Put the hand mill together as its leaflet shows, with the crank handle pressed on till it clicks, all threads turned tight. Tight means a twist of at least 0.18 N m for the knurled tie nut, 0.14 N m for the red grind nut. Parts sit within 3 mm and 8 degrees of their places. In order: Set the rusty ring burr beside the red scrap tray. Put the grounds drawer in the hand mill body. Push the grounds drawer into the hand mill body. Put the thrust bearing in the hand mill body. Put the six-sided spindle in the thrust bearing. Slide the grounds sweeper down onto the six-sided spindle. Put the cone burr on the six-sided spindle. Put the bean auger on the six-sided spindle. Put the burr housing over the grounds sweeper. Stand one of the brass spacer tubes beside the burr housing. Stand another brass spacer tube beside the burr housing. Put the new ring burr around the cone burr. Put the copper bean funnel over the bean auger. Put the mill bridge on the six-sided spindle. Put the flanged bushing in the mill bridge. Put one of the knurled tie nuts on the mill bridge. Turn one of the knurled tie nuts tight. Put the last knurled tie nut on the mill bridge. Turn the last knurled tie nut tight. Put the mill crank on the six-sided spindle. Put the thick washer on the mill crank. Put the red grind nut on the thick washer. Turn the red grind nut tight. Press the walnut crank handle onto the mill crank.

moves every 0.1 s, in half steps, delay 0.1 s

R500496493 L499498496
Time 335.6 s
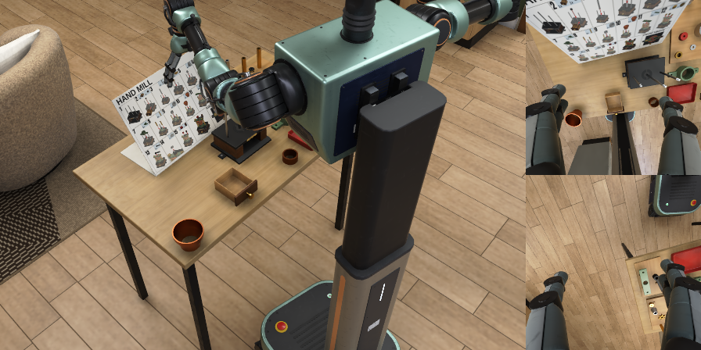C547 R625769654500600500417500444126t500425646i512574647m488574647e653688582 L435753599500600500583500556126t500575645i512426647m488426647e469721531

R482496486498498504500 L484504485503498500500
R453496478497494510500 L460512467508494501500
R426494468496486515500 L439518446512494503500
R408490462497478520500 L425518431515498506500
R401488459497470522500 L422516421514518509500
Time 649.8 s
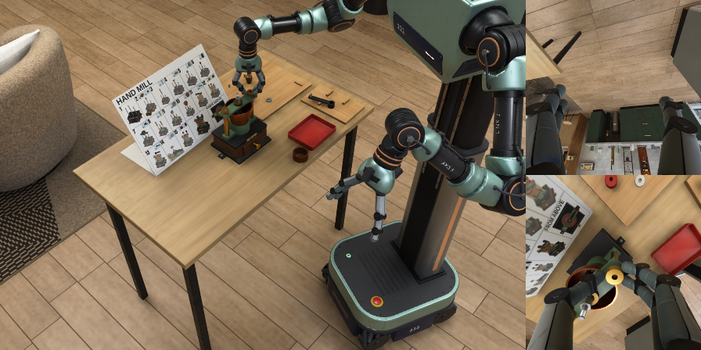C547 R480794628500600500599500511021t500480645i512519646m488518647e555737654 L544743446462589476553500415126t500575645i512426647m488426647e631737455

Rt500499500i500495500m500501499
Rt500501499i500499499m500498499
Rt500506498i500497499m500494499
R503498500500518500500t500510497i500496498m500492498
R503498500500562500500t500510497i500494498m500492498
R504498502500600500500t500510497i500494498m500491498
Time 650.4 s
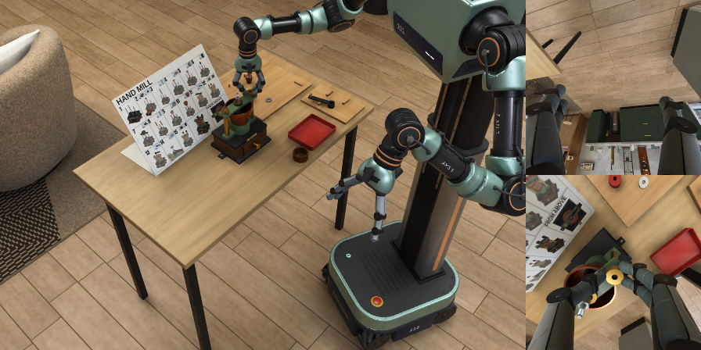C547 R480794628500600500600500510017t500482645i512516646m488517647e555737654 L544743446462589476553500415126t500575645i512426647m488426647e631737455

R506498501500614500500i500493498m500491497
R504498499500616500500t500511496m500490497
R504498499500616500500t500513495i500492497m500489496
R504498499501618502500m500488496
R503498498501616502500
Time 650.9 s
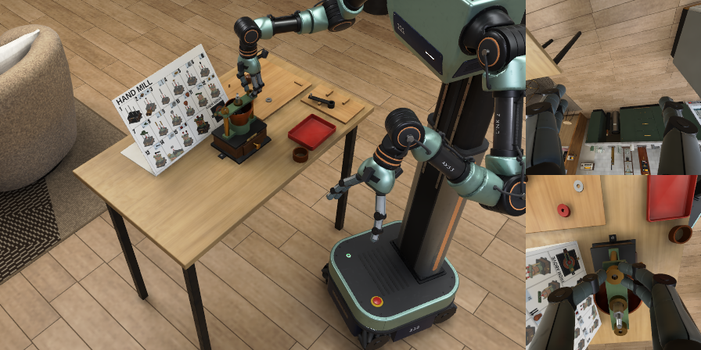C547 R481794628500600500562500422016t500483645i512515646m488517647e556737654 L544743446462589476553500415126t500575645i512426647m488426647e631737455

R503498498500618500500
R503498498500616500500
R503498498500614500500
R500498497500616500500
R500498497500618500500
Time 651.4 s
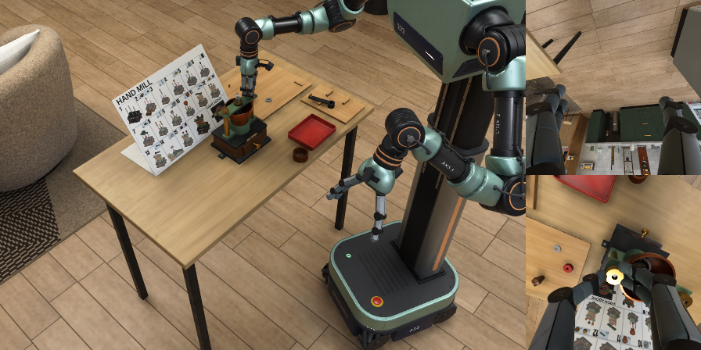C547 R481794627500600500462500408016t500483645i512514646m488517647e556738654 L544743446462589476553500415126t500575645i512426647m488426647e631737455

R500498497500618500500
R499498498500614500500
R499498498501618502500
R499498498501616502500
R500498500500618500500
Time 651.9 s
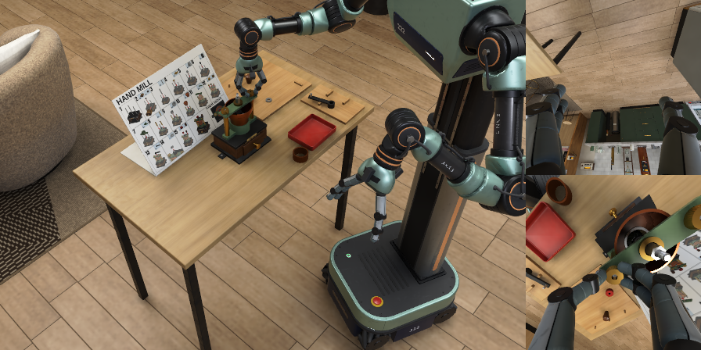C547 R481794627500600500401501489016t500483646i512514646m488516647e556738653 L544743446462589476553500415126t500575645i512426647m488426647e631737455

R498498501500616500500
R498498501500618500500
R498498501501616502500
R500498503501616502500
R500498503500616500500
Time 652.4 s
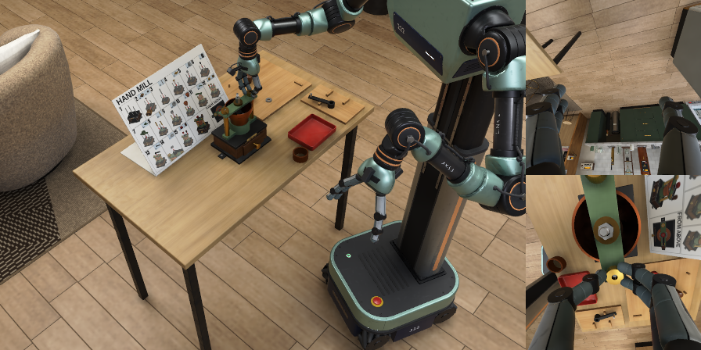C547 R480794627501600500443500582015t500483645i512514646m488517647e555738653 L544743446462589476553500415126t500575645i512426647m488426647e631737455

R500500503500616500500
R501498504500616500500
R502498503500618500500t500510496i500496498m500492497
R502500503500616500500t500503499i500499500m500498499
R502498503501600502500t500499500i500501500m500501500
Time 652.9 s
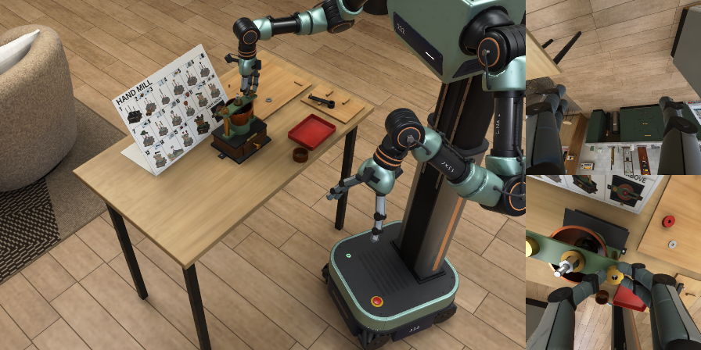C547 R480794627501600500545500590016t500483645i512514646m488517647e555738653 L544743446462589476553500415126t500575645i512426647m488426647e631737455

R503494500500520500500t500497500i500502500m500502500
R502490499500436500500t500497500i500503500m500503500
R503486498500392500500t500496500i500505500m500504500
R503486498500384500500t500496500i500506500m500505500
R503490498500382500500m500503500
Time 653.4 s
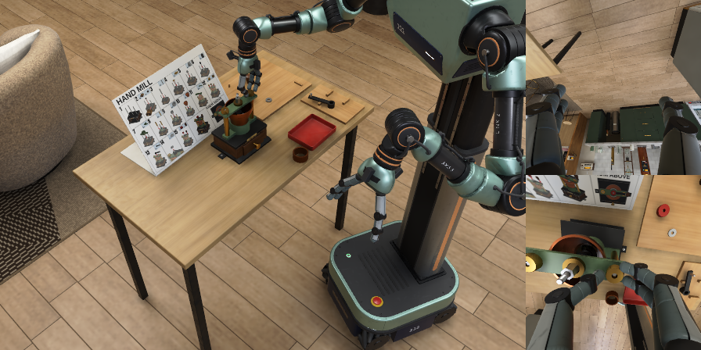C547 R480793627500600500543500590023t500479646i512518646m488521647e555737654 L544743446462589476553500415126t500575645i512426647m488426647e631737455

R503496498500382500500m500501500
R504498499500386500500
R504498499500386500500
R504498499500386500500i500501501
R506498501499384498500
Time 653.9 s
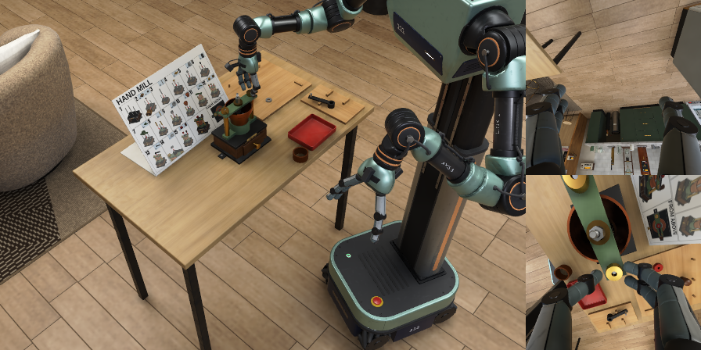C547 R480792627500600501441500581030t500476646i512522646m488523647e555737654 L544743446462589476553500415126t500575645i512426647m488426647e631737455

R504498502499384498500
R504498502500386500500
R504498502498386501500
R504498502498384501500
R502498503500384500500
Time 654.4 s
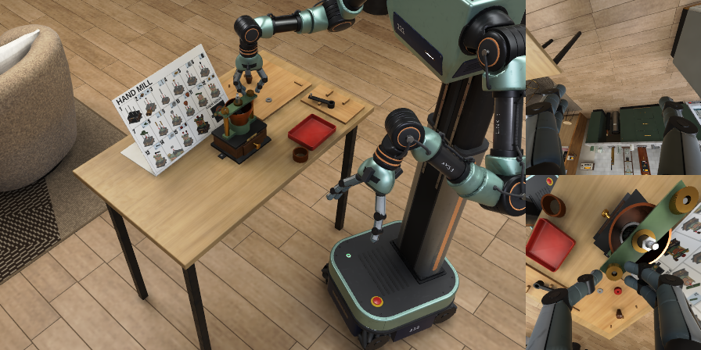C547 R481792627500600500401500487030t500476646i512523647m488523647e555737654 L544743446462589476553500415126t500575645i512426647m488426647e631737455

R502498503500384500500
R501498502500382500500
R502498503500382500500
R502498503500386500500
R502498503500386500500
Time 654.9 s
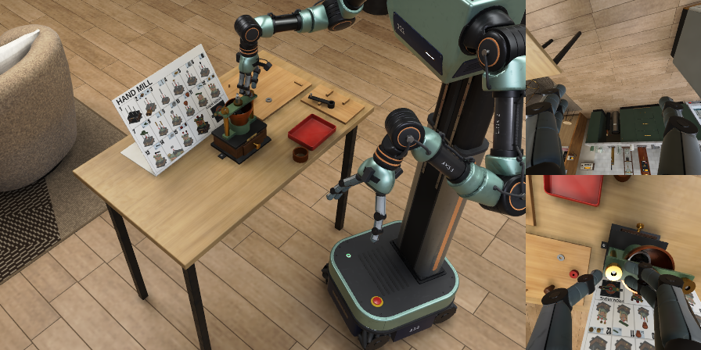C547 R481792627500600500465500407030t500476646i512523647m488523647e556737655 L544743446462589476553500415126t500575645i512426647m488426647e631737455

R500498503500382500500
R500498503500382500500
R500498500500384500500
R500502500500384500500
R500508500498382501500t500503500i500496500m500497500
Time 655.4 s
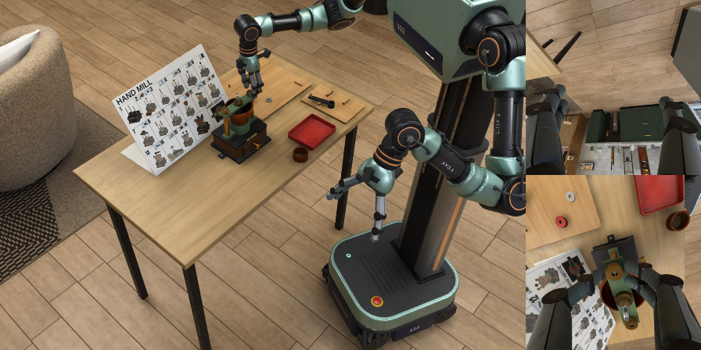C547 R481792628500600500564500423030t500476646i512523647m488523647e555736655 L544743446462589476553500415126t500575645i512426647m488426647e631737455

R500510500498384501500t500505500i500494500m500494500
R500508500500386500500t500505500i500494500
R500504500501418502500t500505500i500494500m500494500
R502502499501464502500t500505500i500494500m500494500
R503500500500492500500t500505500i500494500m500499500
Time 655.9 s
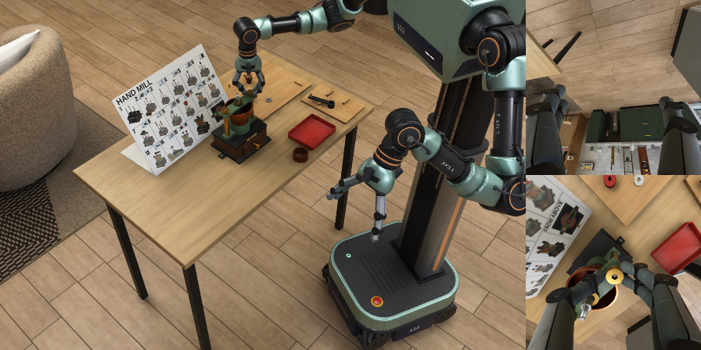C547 R480794628500600500599500510019t500481646i512517647m488518647e555737654 L544743446462589476553500415126t500575645i512426647m488426647e631737455

Rt500502499i500498499m500497499
Rt500507497i500495497m500494497
R503500500500534500500t500514493i500490495m500488495
R504498502500580500500t500522490i500484493m500482493
R504498502500608500500t500524488i500483492m500480492
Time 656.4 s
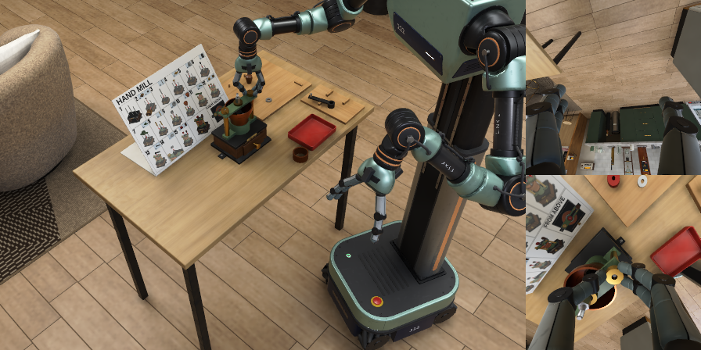C547 R480794628500600500600500505015t500483645i512514646m488517647e555737654 L544743446462589476553500415126t500575645i512426647m488426647e631737455

R504498502501614502500t500525487i500482492m500479491
R506498501501616502500t500528484i500478490m500476489
R504498499500614500500t500531482i500476488m500473487
R504496499500616500500m500474488
R504496499500614500500i500477489
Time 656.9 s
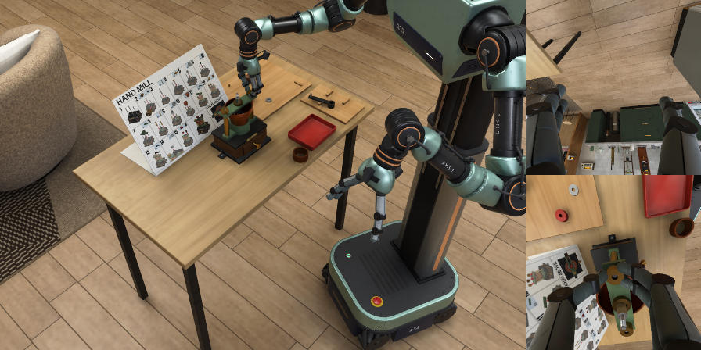C547 R481795628500600500555500416013t500484645i512513646m488516646e556737654 L544743446462589476553500415126t500575645i512426647m488426647e631737455

R503496498500614500500
R503496498500616500500
R503496498501616502500
R502498496501616502500
R500498497500614500500
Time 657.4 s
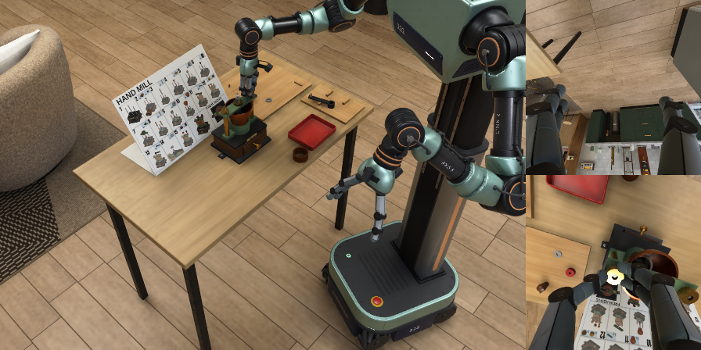C547 R481795628500600500453500412013t500484645i512513646m488516646e556738654 L544743446462589476553500415126t500575645i512426647m488426647e631737455

R500496497500616500500
R500496497500618500500
R499498498500618500500
R499496498500616500500
R499496498500616500500
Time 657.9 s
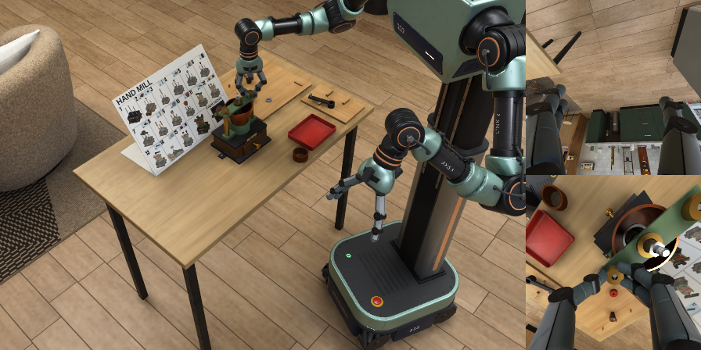C547 R481795627500600500400500499013t500484645i512513646m488516646e556738653 L544743446462589476553500415126t500575645i512426647m488426647e631737455

R497498500500618500500
R498498501500614500500
R498496501500616500500
R498496501500616500500
R500498503500618500500
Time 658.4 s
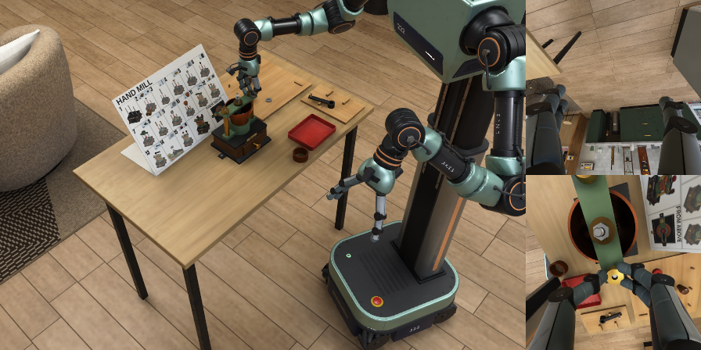C547 R480795627500600500450500587013t500484645i512513646m488516646e555738653 L544743446462589476553500415126t500575645i512426647m488426647e631737455

R500498503500616500500
R500496503500616500500
R501496504500618500500t500517493i500488495m500486495
R501498504500616500500t500499500i500499500m500499500
R502496503500572500500t500499500i500501500m500501500
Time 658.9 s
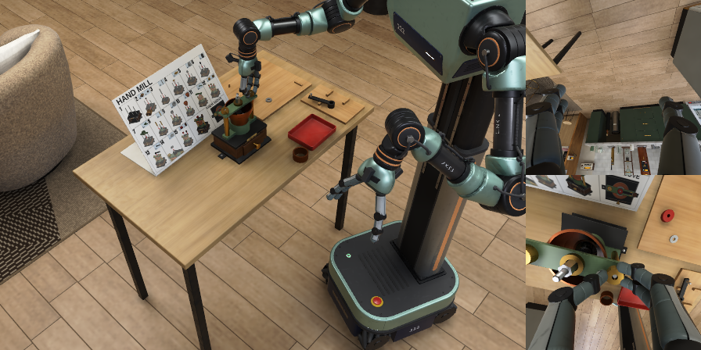C547 R480795627500600499552500585013t500484645i512513646m488516646e555738653 L544743446462589476553500415126t500575645i512426647m488426647e631737455

R503492500500484500500t500498500i500502500m500502500
R502490499500414500500t500498499i500504499m500503499
R500488497500386500500t500495500i500508500m500505500
R503490498500384500500t500495500m500505499
R506492498500382500500m500503500
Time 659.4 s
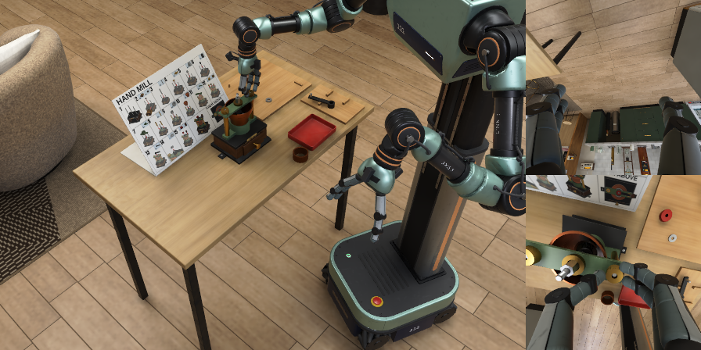C547 R480793627500600500535500594022t500480645i512518646m488520647e555737653 L544743446462589476553500415126t500575645i512426647m488426647e631737455

R506496498500386500500
R504498499500386500500
R504500499500386500500
R506498501500386500500
R504498502498382501500
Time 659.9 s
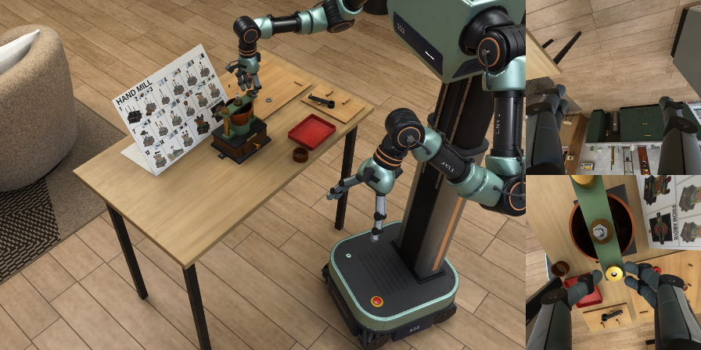C547 R480793627500600500435500576030t500476645i512523646m488523646e555737653 L544743446462589476553500415126t500575645i512426647m488426647e631737455

R504498502500384500500
R504498502500382500500
R503498500500384500500
R504498502500384500500
R504498502500386500500
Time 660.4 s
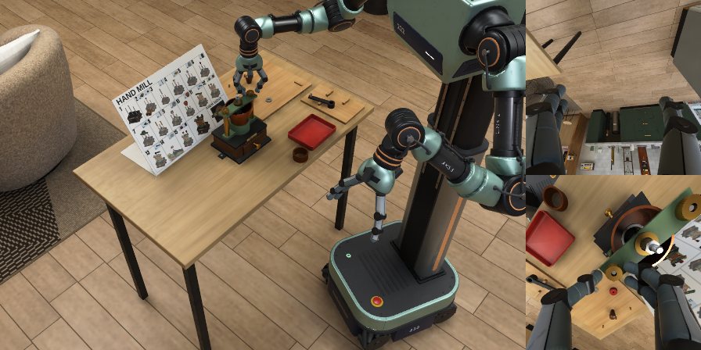C547 R481792627500600500403500478030t500476645i512523646m488523646e556737654 L544743446462589476553500415126t500575645i512426647m488426647e631737455

R502498503500384500500
R502498503500386500500
R502498503500384500500
R501498502500386500500
R500498503500382500500
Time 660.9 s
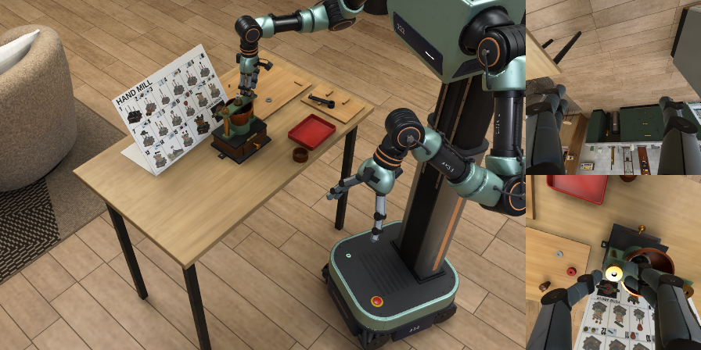C547 R481792627500600500461500408030t500476645i512523646m488523646e556737655 L544743446462589476553500415126t500575645i512426647m488426647e631737455

R500498503500382500500
R500498503500386500500
R501500502500386500500
R500504500500384500500
R500508500501384502500t500504500i500495500m500495500
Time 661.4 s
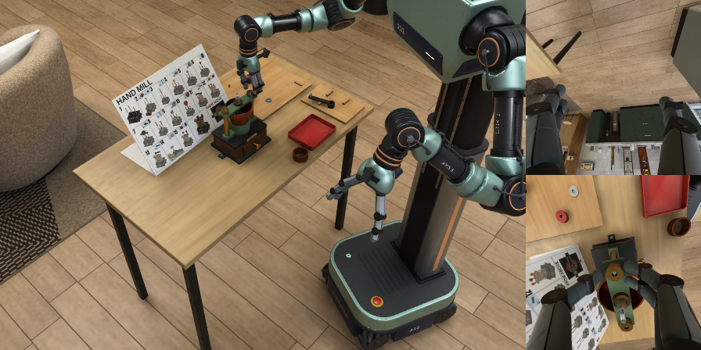C547 R480793628500600500570500429030t500476645i512523646m488523646e555737655 L544743446462589476553500415126t500575645i512426647m488426647e631737455

R500508500501384502500
R502508499500396500500t500504500m500495500
R500504497500436500500t500504500i500495500m500495500
Rt500504500i500495500m500495500
R501500502500496500500t500504500m500501500
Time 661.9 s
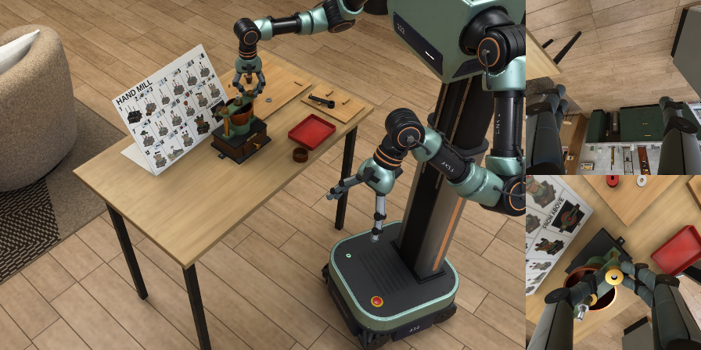C547 R480795628500600500599500512020t500481645i512517646m488518647e555738653 L544743446462589476553500415126t500575645i512426647m488426647e631737455

Rt500499500i500498500m500501500
Rt500513495i500491496m500489496
Rt500524488i500481492m500479492
R501500502498512501500t500532482i500475488m500473488
R502500503500552500500t500530483
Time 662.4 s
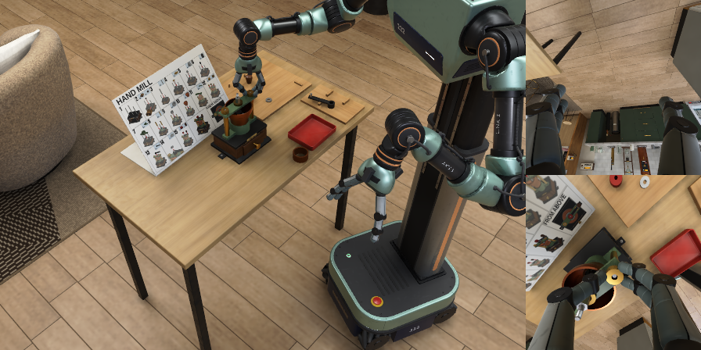C547 R480795628500600500599500515015t500483645i512514646m488517646e555738653 L544743446462589476553500415126t500575645i512426647m488426647e631737455

R504498502500594500500
R504498502501612502500
R504498502501614502500
R506498501500616500500
R504498499500618500500
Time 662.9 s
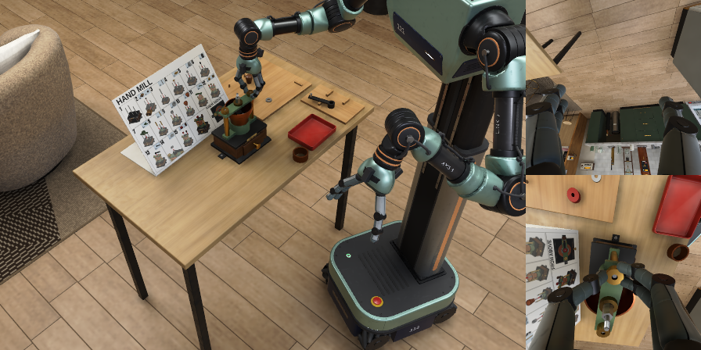C547 R480795628500600500581500441013t500484644i512513646m488516646e556738654 L544743446462589476553500415126t500575645i512426647m488426647e631737455

R504498499500614500500
R504498499500616500500
R504500499500616500500
R503500498500614500500
R503500498500618500500
